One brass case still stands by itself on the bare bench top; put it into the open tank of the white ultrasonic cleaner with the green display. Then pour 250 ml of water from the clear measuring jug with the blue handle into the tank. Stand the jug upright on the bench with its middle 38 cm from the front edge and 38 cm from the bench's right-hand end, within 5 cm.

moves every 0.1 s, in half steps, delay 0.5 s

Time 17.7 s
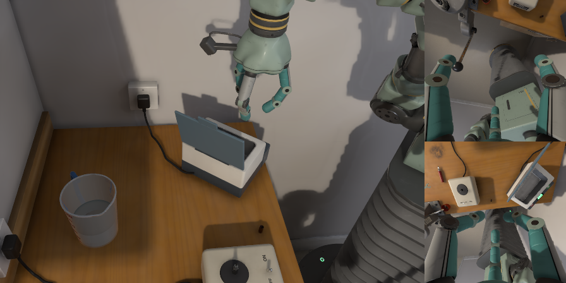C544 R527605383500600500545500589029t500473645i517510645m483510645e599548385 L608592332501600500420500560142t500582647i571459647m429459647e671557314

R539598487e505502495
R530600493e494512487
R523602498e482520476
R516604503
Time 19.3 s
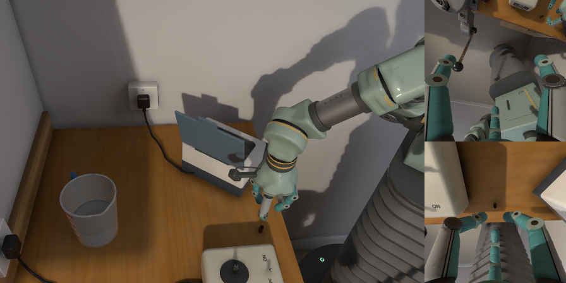C544 R543673377501600500541500591034t500475646i522512647m479513647e591564368 L608592332500600500420500560142t500582647i571459647m429459647e671557314

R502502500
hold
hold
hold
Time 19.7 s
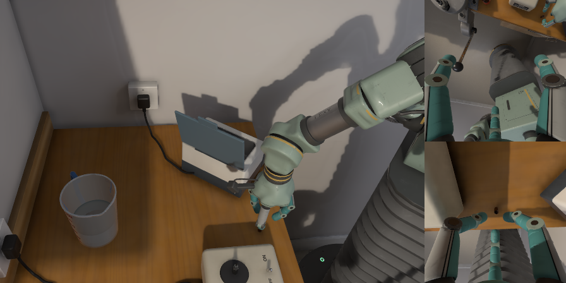C544 R543680377501600500541500591034t500475646i522512647m479513647e587567367 L608592332500600500420500560142t500582647i571459647m429459647e671557314

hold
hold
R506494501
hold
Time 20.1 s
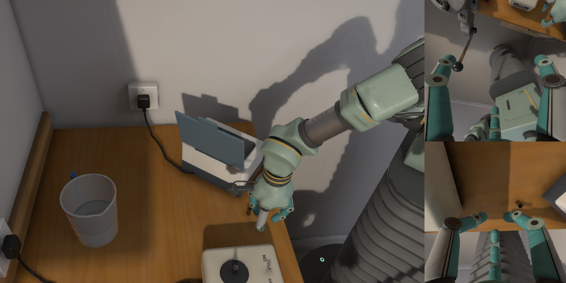C544 R543681377500600500541500591034t500475646i522512647m479513647e587567367 L608592332500600500420500560142t500582647i571459647m429459647e671557314

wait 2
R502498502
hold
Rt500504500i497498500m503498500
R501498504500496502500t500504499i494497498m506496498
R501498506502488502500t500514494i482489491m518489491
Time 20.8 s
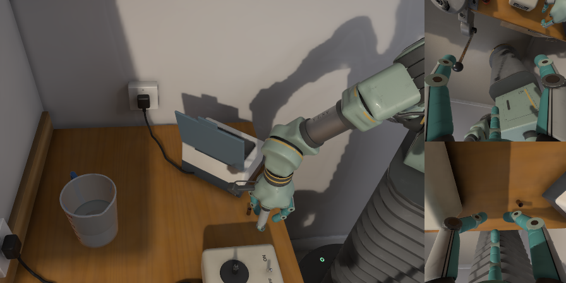C544 R544680377500600500541500591034t500475646i522512647m479513647e587567367 L608592332500600500420500560142t500582647i571459647m429459647e671557314

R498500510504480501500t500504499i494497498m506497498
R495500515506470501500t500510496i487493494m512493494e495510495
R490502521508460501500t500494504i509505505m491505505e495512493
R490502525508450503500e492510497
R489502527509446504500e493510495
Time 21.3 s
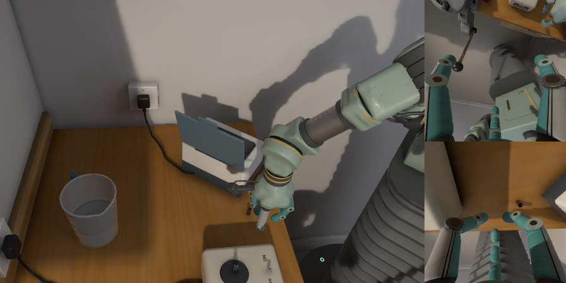C544 R543681378500600500540500592025t500479646i518510646m482510646e587567368 L608592332500600500420500560142t500582647i571459647m429459647e671557314

R489502528509444504500t500497501e490506498
R489502528509444504500e490508498
R489502528509446504500e490508498
R490502525510454502500
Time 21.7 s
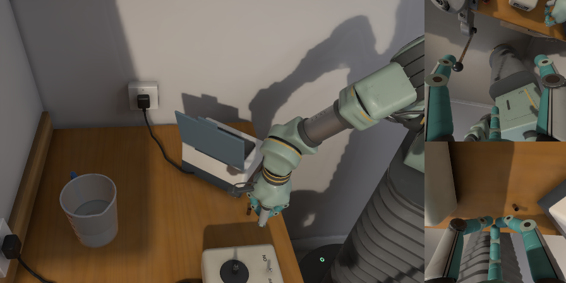C544 R542681380499600504521497598012t500484645i511506644m489506644e586568368 L608593332500600500420500560142t500582647i571459647m429459647e671557314

R493500519508462501500
R496500513506472501500
R498498510504482503500
R501498506502490502500
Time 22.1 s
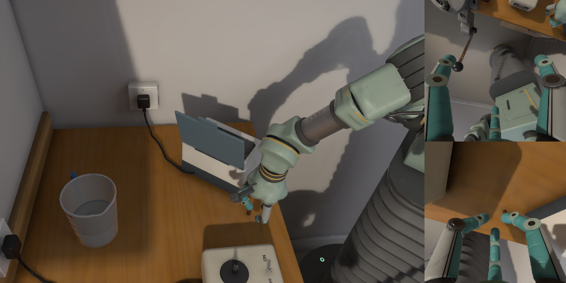C544 R539682385495600508487491599026t500479647i518510647m482510647e584568368 L608592332500600500420500560142t500582647i571459647m429459647e671557314

hold
hold
R502500500
R502504502
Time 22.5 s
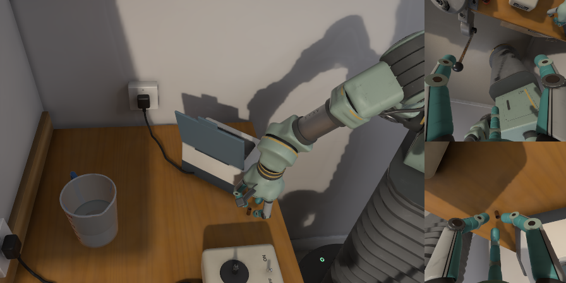C544 R537683389492599511465487593026t500479647i518510647m482510647e582567370 L608592332500600500420500560142t500582647i571459647m429459647e671557314

R502510502
R501518504
R501526504500500498500
R501526506e479526490
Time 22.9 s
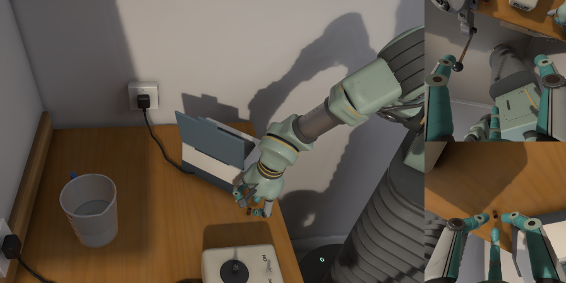C544 R537683389491599511462486591026t500479647i518510647m482510647e582567371 L608592332500600500420500560142t500582647i571459647m429459647e671557314

R501524504e486526487
R501516504
R502510502
R502504502
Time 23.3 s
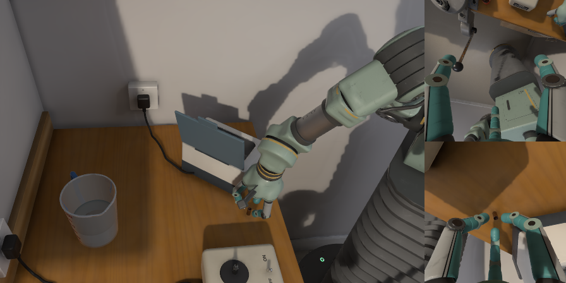C544 R537685389491599511462486592026t500479647i518510647m482510647e579568371 L608592332500600500420500560142t500582647i571459647m429459647e671557314

hold
hold
Rt500505500i496498500m504498500
Ri491495500m509495500
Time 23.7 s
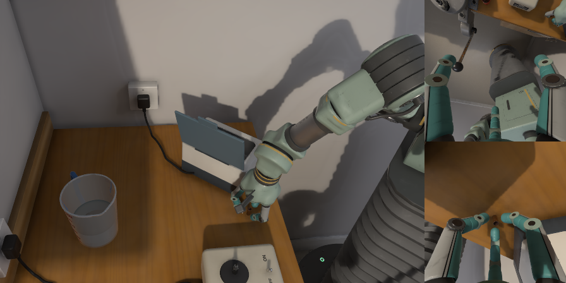C544 R537690390492599512462486591026t500479647i518510647m482510647e577571370 L608593332500600500420500560142t500582647i571459647m429459647e671557314

Rt500506500i495498500m505498500
Rt500505500i495497500m505497500
Ri499499500m501499500
Rt500503498i494496497m506497497
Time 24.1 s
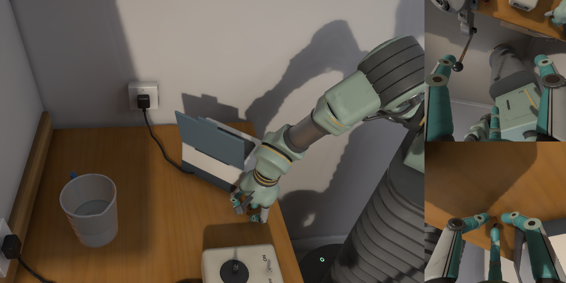C544 R537690390492599511462486591025t500480647i518510647m482510647e576572371 L608592332500600500420500560142t500582647i571459647m429459647e671557314

Rt500502500i498499500m502499500
Rt500503499i496498498m504498498
Rt500506498i493496497m507496497
Ri493496496m507496496
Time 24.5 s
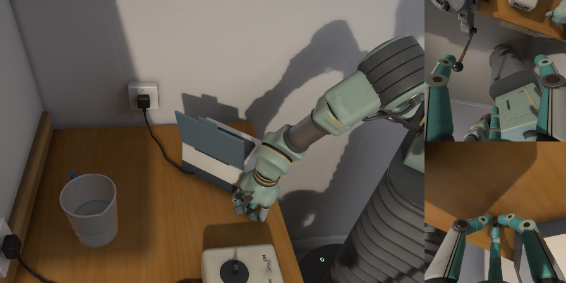C544 R537690390492599511462486591010t500487647i511507647m489506647e576572371 L608592332500600500420500560142t500582647i571459647m429459647e671557314

hold
hold
R504490499
R504480499
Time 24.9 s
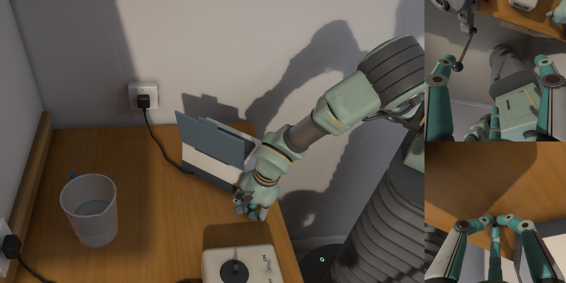C544 R537690390492599511462486591007t500488647i510506646m490506646e576572371 L608592332500600500420500560142t500582647i571459647m429459647e671557314

R507460497
R511444496500502500500
R519428495498508502500
R531420499494516499500
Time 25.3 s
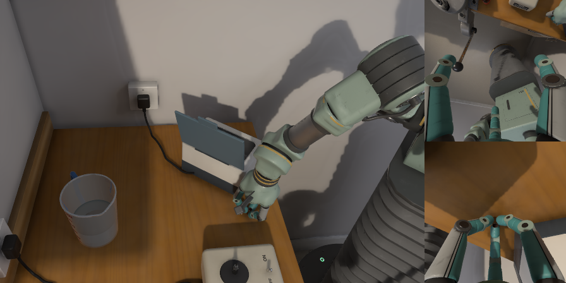C544 R537690390492599511462486591006t500488647i510505646m490505646e576571370 L608592332500600500420500560142t500582647i571459647m429459647e671557314

R542418503490524498500
R552420507488532498500e572458507
R559418510486540498500e579458510
R565416513484544497500
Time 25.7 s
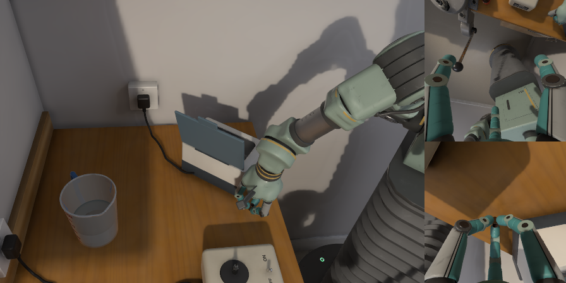C544 R538682389492599511463486592006t500488647i510505646m490505646e584567369 L608592332501600500420500560142t500582647i571459647m429459647e671557314

R560420517484548497500e573452535
R551428523486552500500e559452545
R527442533490556500500e536468535
R503456541494560499500
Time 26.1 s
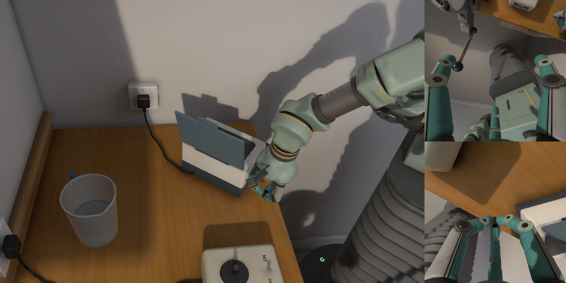C544 R546668390494600506481493598006t500488647i510505646m490505646e597558372 L608592332501600500420500560142t500582647i571459647m429459647e671557314

R479472549498564500500
R464482555500568500500
R457486559502570500500
R457488561502570500500
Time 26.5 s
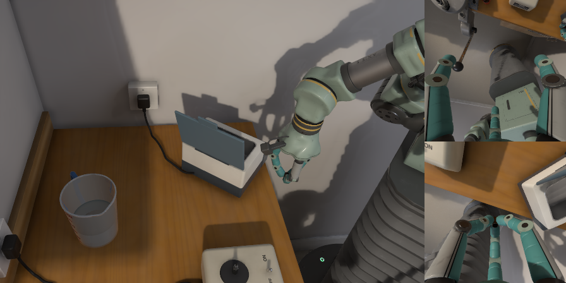C544 R555655393495600499512502599006t500488647i510505646m490505646e609549379 L608592332500600500420500560142t500582647i571459647m429459647e671557314

R455490561502570500500
R449492558502570500500
R438498554500570500500
R428504550500568498500
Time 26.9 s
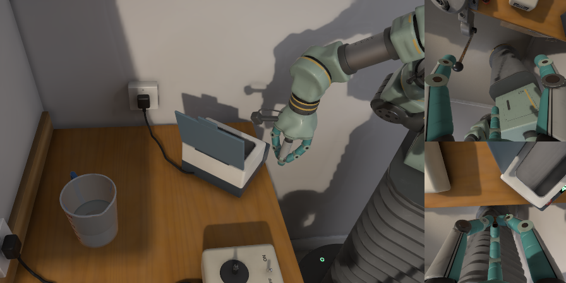C544 R550651403495600500551503586006t500488647i510505646m490505646e605551378 L608593332500600500420500560142t500582647i571459647m429459647e671557314

R421512547498566498500
R419516545496564497500
R424522541494560497500
R433526537496552497500
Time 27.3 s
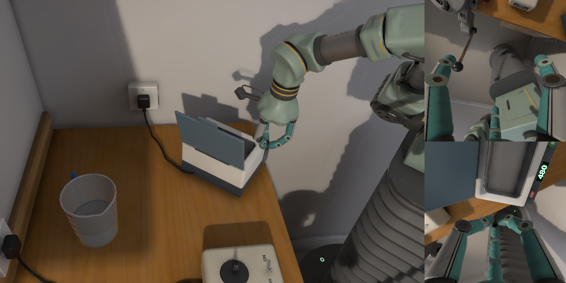C544 R540650413496600503583502556006t500488647i510505646m490505646e593556376 L608592332500600500420500560142t500582647i571459647m429459647e671557314

R451530526496538497500
R469532517498526500500
R486528508t500506497
R498520502
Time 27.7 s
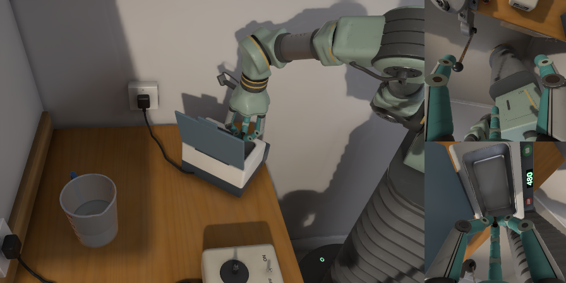C544 R526653421499600502598500519006t500488647i510505646m490505646e575564379 L607593332500600500420500560142t500582647i571459647m429459647e671557314

R504510501
hold
hold
hold
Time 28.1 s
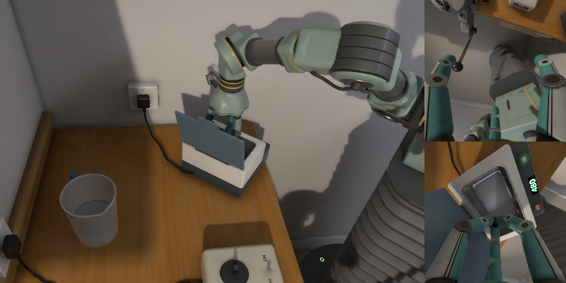C544 R518659425501600500600499500006t500488646i510505646m490505646e565572381 L608592332500600500420500560142t500582647i571459647m429459647e671557314

R504502499
R509510497500502502500
R513524496
R515534495
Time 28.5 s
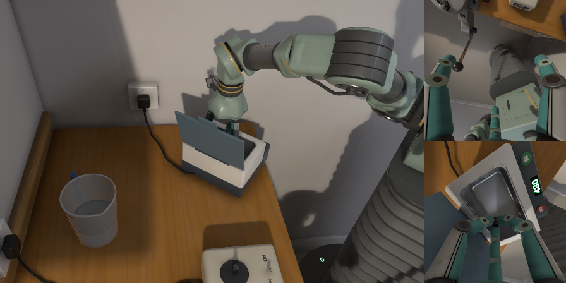C544 R518660425501600500600499500006t500489646i510505646m490505646e564572380 L608592332500600500420500560142t500582647i571459647m429459647e671557314

R515540497500502500500
R511538496
R508534499
R506528501
R504526501500500502500
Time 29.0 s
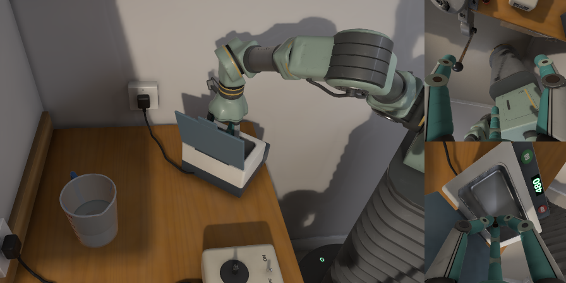C544 R519663424500600500600500499006t500489646i510505646m490505646e564574379 L608592332500600500420500560142t500582647i571459647m429459647e671557314

R504524501e490514498
R504520501
R502514500t500504498i496497498m504497498
Rt500501499i499499499m502499499
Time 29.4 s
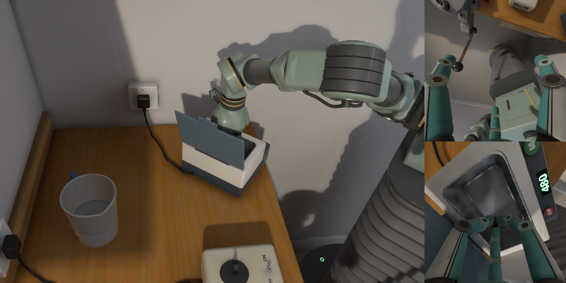C544 R520671423500600500600500498006t500489646i510505646m490505646e562578378 L608592332500600500420500560142t500582647i571459647m429459647e671557314

Rt500499500i501500500m499500500
Rt500498500i502501500m498501500
Rt500498500i502501500m498501500
Rt500498500m498501500
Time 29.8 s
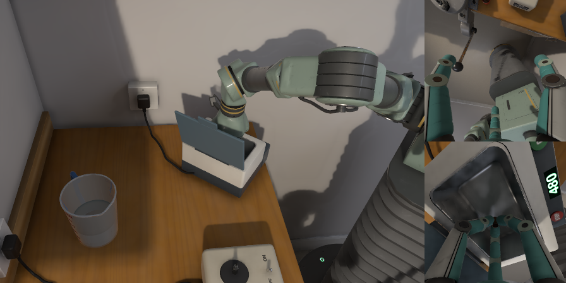C544 R521675424500600500600500498006t500489646i510505646m490505646e560580378 L608592332500600500420500560142t500582647i571459647m429459647e671557314

Ri501501500
Ri501501500m499501500
Rm499501500
hold
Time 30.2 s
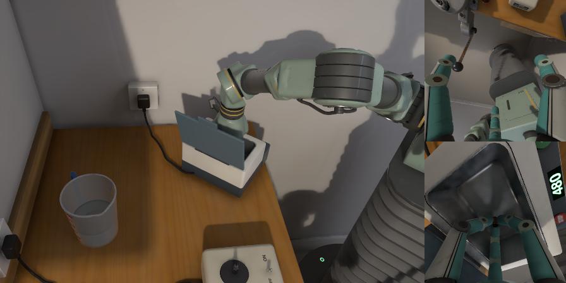C544 R520676423500600500600500498010t500487647i511506646m489506646e560580378 L608592332500600500420500560142t500582647i571459647m429459647e671557314

hold
R504494501 L504494501
R504482501e498488498 L504482501e496486499
R504464501e498470498 L504464501e496468499
R502444500e500452498 L504446501e496452499
R504434501e502446498 L506436503e497444506
R504436501e502448498 L506438501e497446506
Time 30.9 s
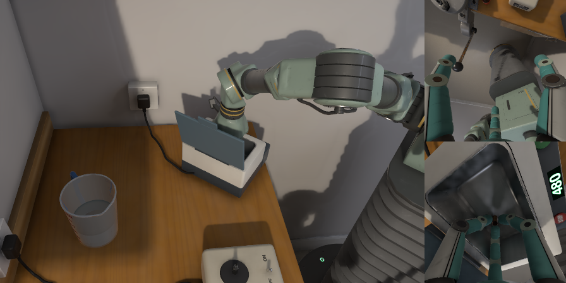C544 R520676423500600500600500498014t500485647i513507646m487508646e560580378 L608592332500600500420500560142t500582647i571459647m429459647e671557314

R504440501e500452498 L504442501e495448505
R502448500e498456498 L504448501e494452499
R502448500e498454498 L502448500e494452499
R502452500e496456497 L504452501e497454495
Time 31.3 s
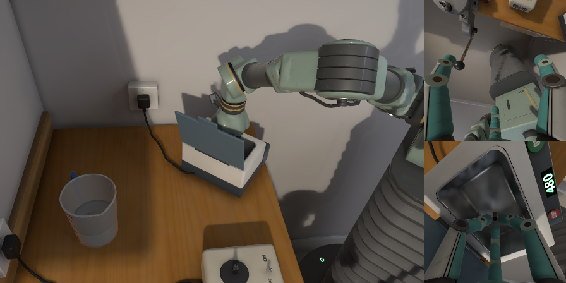C544 R520669423500600500600500498014t500485647i513507646m487508646e560572378 L608586332500600500420500560142t500582647i571459647m429459647e671550315

R504460501e492462497 L504462501e496458489
L504478501
hold
hold
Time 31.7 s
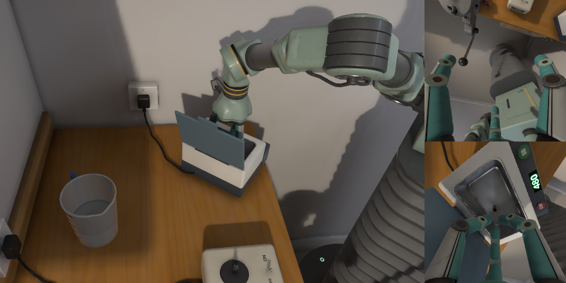C544 R520659423500600500600500498014t500485647i513507646m487508646e561563378 L608575332500600500420500560142t500582647i571459647m429459647e671540315

L504498501
hold
hold
R502488502500504500500t500496500i504502500m496502500
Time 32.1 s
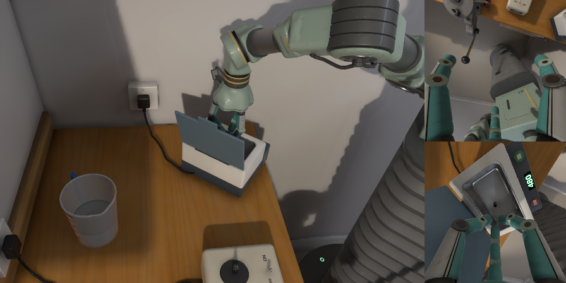C544 R521653423500600500600500498014t500485647i513507646m487508646e560557378 L608569332500600500420500560142t500582647i571459647m429459647e671534314

R501480504498508500500t500487500i511507500m489506500
R497464506496514499500t500480500i518510500m483510500
R495452507494520499500t500475500i522513500m478513500
R490434508494530499500t500474500i524514500m476514500
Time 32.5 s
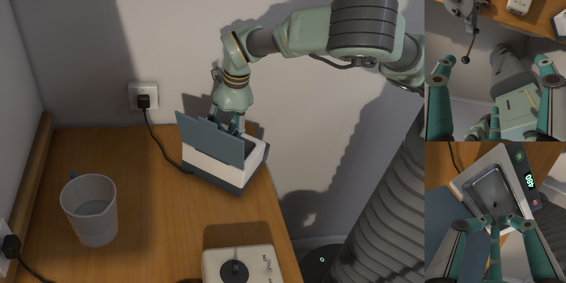C544 R520654423500600500600500498014t500485647i513507646m487508646e560558378 L607570332501600500420500560142t500582647i571459647m429459647e671534314

R486420512492536499500t500474500i524514500m476514500
R483404513490542498500t500474500i524514500m476514500
R483398515490546498500t500474500i524514500m476514500
R483394515490550498500t500479499i520512499m480512499
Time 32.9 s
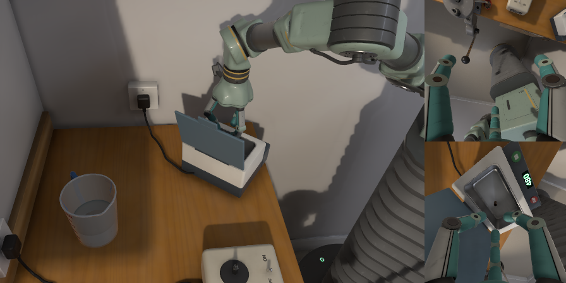C544 R520649424500600498600500491052t500465647i529517647m471516647e560555380 L608570332500600500420500560142t500582647i571459647m429459647e671534314

R481398513488550498500t500488499
R479408504488550500500t500494499
R478422496488548500500
R475440481488548500500t500499500
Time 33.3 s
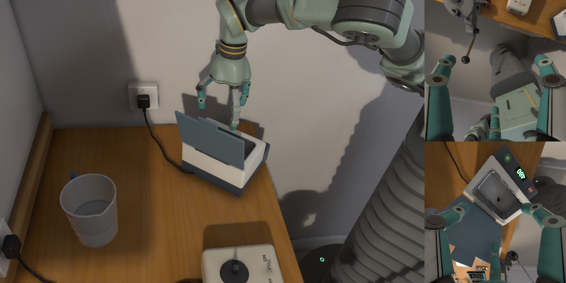C544 R516634426500600493594498467120t500431647i559534648m441534648e562549384 L608570332500600500420500560142t500582647i571459647m429459647e671534314

R473456469488548500500
R469474456488550500500
R467488445488550500500
R464498439488550500500
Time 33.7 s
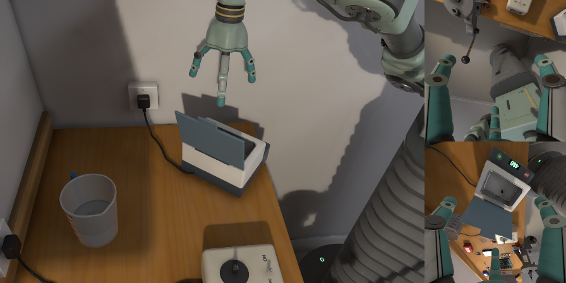C544 R512617427498599487580494440142t500418646i571541646m429541646e564545388 L608570332500600500420500560142t500582647i571459647m429459647e671534314

R464502437488548500500
R465504435490548500500
R465504435487550502500e495552457
R465506435487550502500
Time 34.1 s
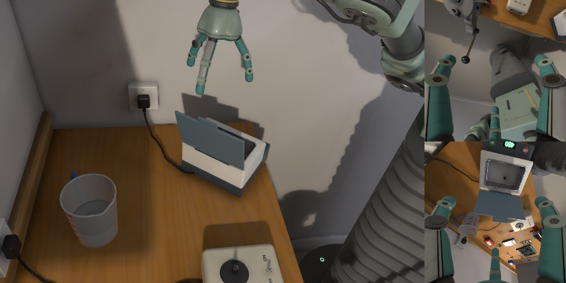C544 R506612420493598481557488419142t500418646i571541646m429541646e563548385 L608570332500600500420500560142t500582647i571459647m429459647e671534314

R465504435487550502500
R467506435488548500500
R467504435488548500500
R465504435487550502500
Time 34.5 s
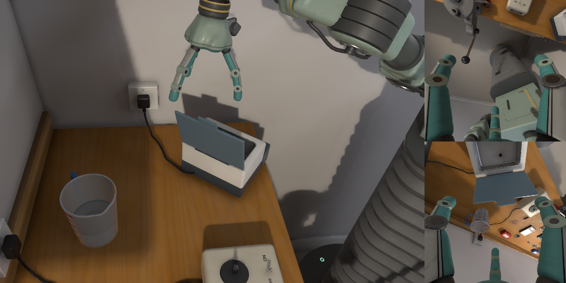C544 R499613408487597478530483406142t500418646i571541646m429541646e561557377 L607570332501600500420500560142t500582647i571459647m429459647e671534314

R465504435487550502500
R465506435487550502500
R464508437487548502500
R459516444487546502500
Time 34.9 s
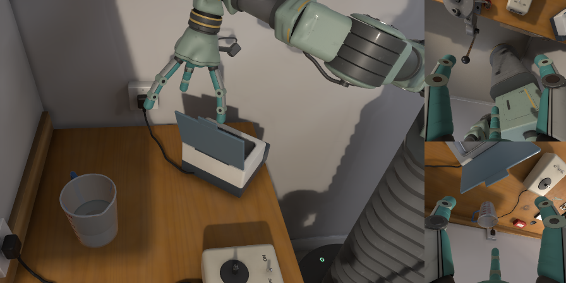C544 R492614397480595476501476403142t500418646i571541646m429541646e561567370 L608570332500600500420500560142t500582647i571459647m429459647e671534314

R455526454487544502500
R449538465487542502500
R446548474487542502500
R440558483489540502500
